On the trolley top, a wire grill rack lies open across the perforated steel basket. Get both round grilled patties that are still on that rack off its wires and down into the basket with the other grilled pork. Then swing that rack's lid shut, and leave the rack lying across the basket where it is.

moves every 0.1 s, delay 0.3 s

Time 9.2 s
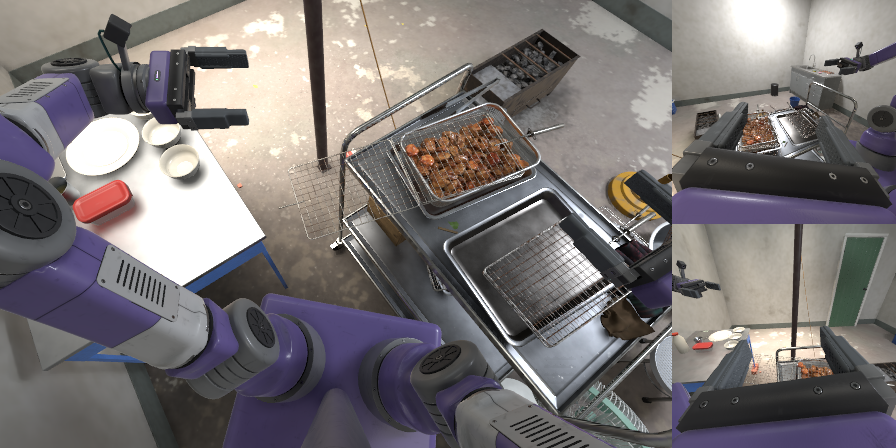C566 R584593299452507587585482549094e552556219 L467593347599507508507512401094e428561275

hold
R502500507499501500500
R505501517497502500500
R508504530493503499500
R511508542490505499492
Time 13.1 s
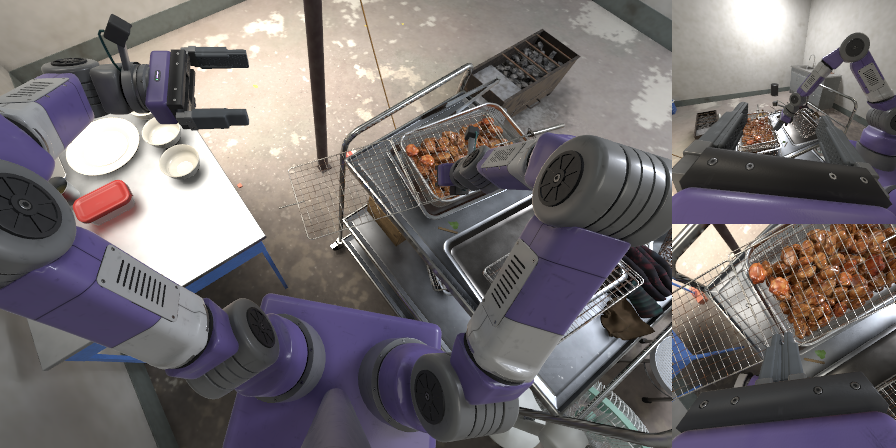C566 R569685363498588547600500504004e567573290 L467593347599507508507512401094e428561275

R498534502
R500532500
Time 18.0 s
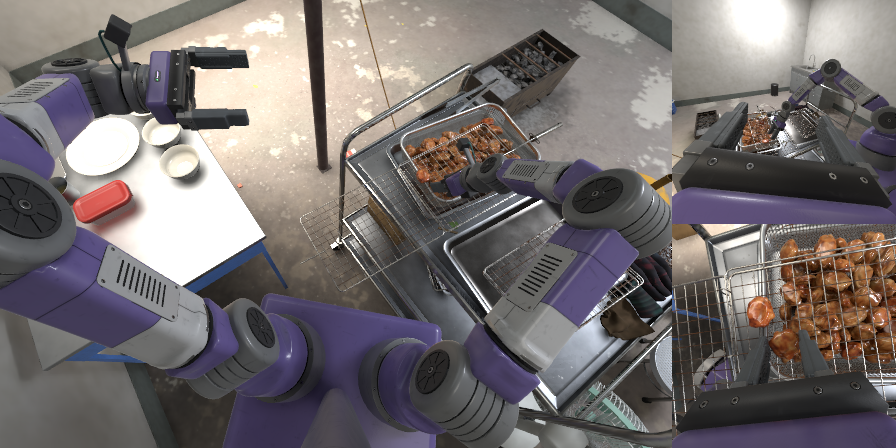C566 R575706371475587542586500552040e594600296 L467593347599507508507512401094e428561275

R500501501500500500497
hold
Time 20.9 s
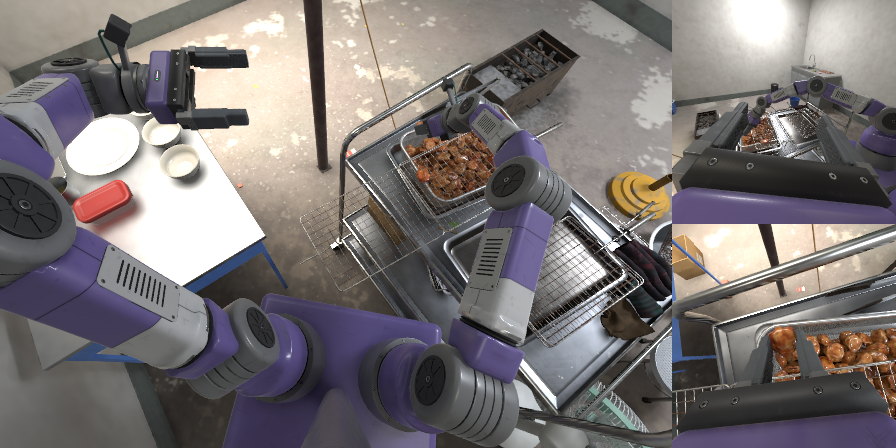C566 R565695412472581551588500547033e577617314 L467593347599507508507512401094e428561275

R500534501
R500530500
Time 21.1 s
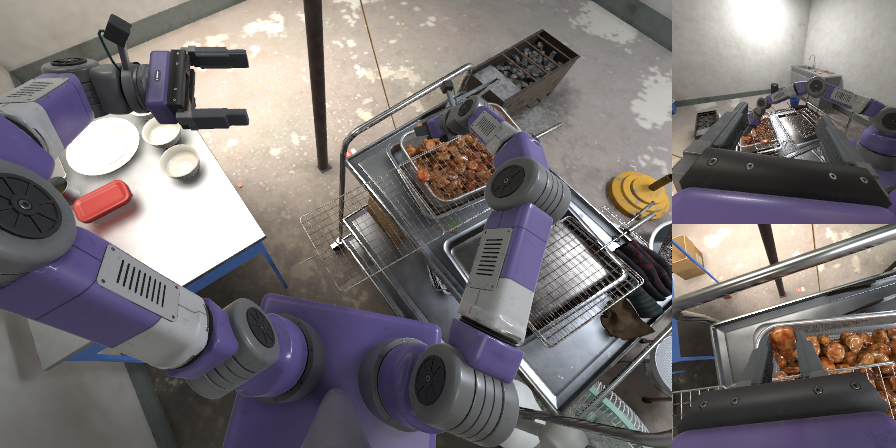C566 R565698412472581552588500548033e577618314 L467593347599507508507512401094e428561275

R500521500500500500516
R500511500
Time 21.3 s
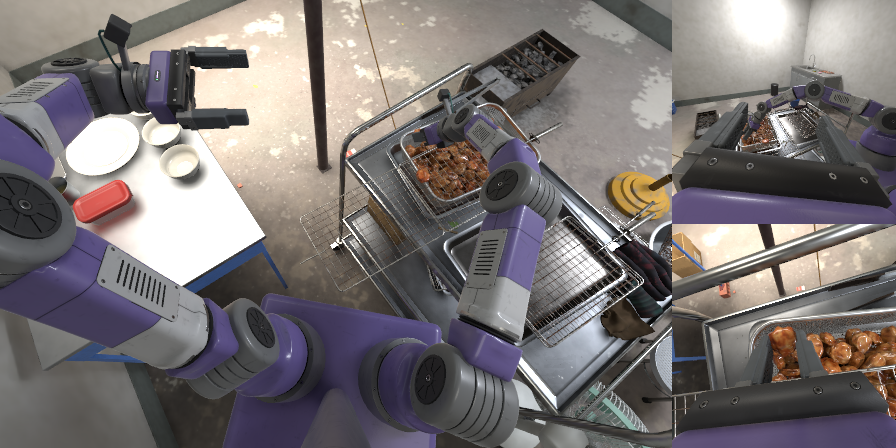C566 R565705412472581552588500548033e577623314 L467593347599507508507512401094e428561275

hold
hold
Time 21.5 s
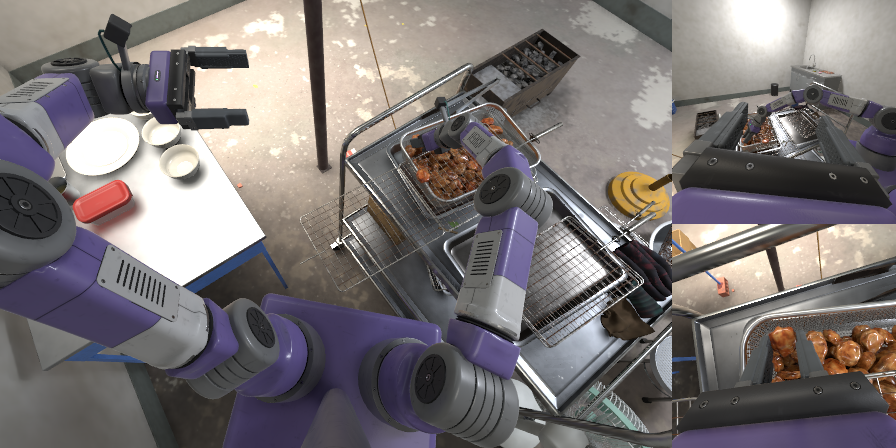C566 R565711412472581552588500548033e577628315 L467593347599507508507512401094e428561275

hold
hold
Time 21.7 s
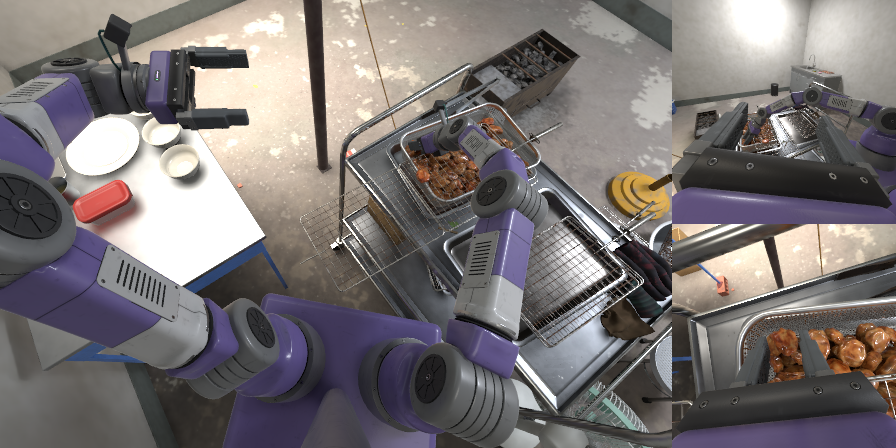C566 R564713412472581552588500548048e576631316 L467593347599507508507512401094e428561275

hold
hold
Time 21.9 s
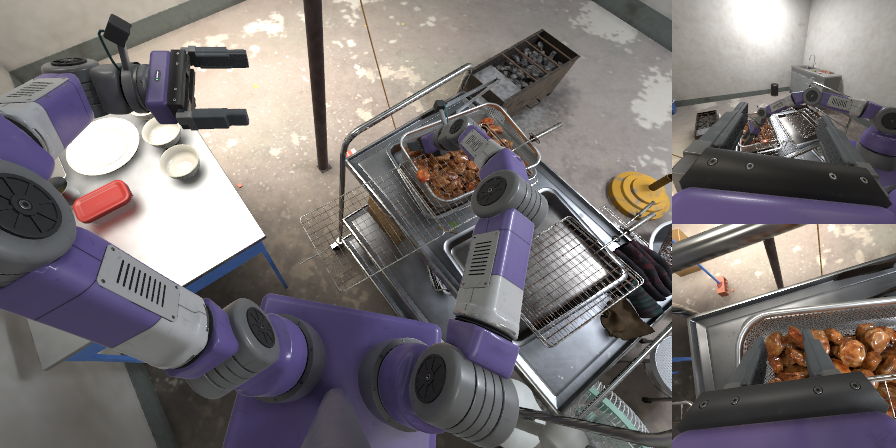C566 R565713412472581552588500548049e576631316 L467593347599507508507512401094e428561275

R500492500
R500482500
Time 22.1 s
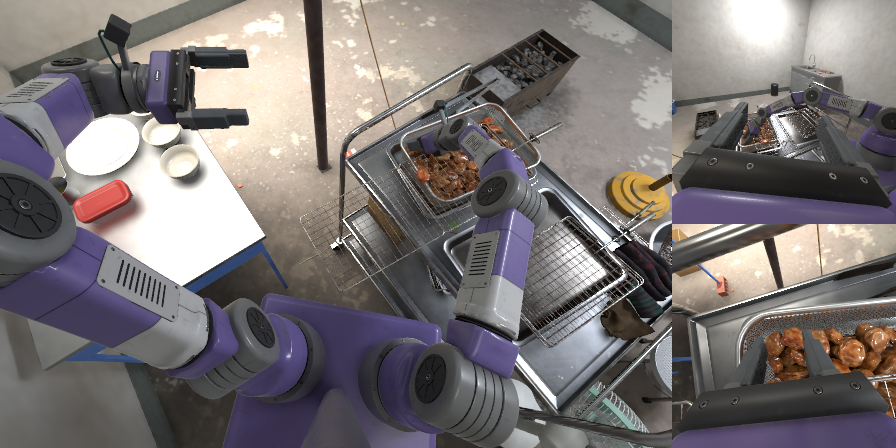C566 R565713412472581552588500548049e576630316 L467593347599507508507512401094e428561275

R500470500e504478497
R500463496499500499504e504469494
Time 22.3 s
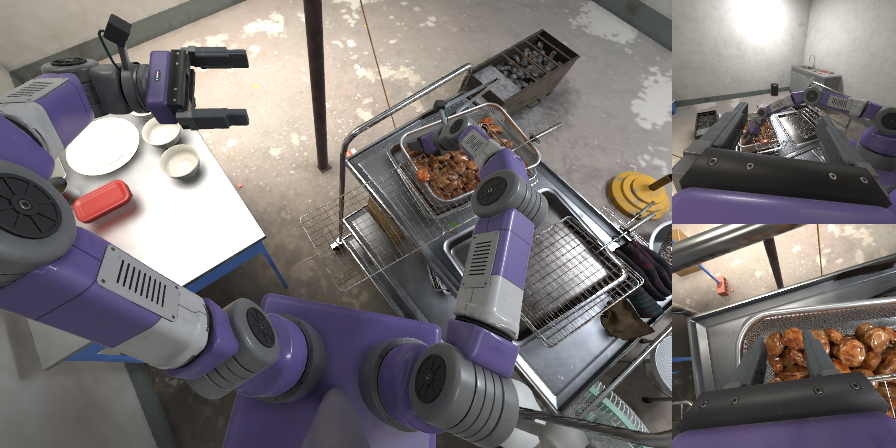C566 R565712412472581552588500548049e576630316 L467593347599507508507512401094e428561275

R500462484498501499500
R499468470497501499503
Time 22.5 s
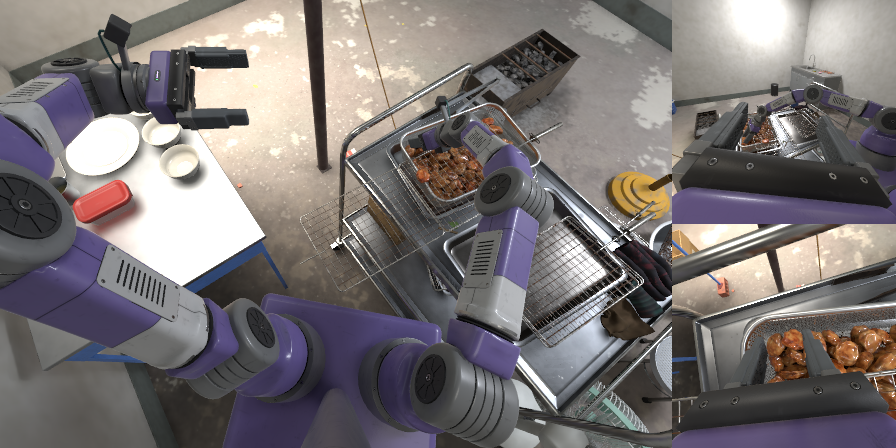C566 R565708412472581552588500547049e577627315 L467593347599507508507512401094e428561275

R500479458496501498500
R500491451495501498500
